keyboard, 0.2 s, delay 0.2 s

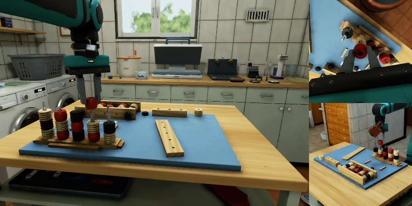R -183 137 545, 0 100 0, -78 0 -62, 31. Camera 1180, 0 26 96, 100 0 0

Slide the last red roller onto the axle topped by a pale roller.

> f14 x31
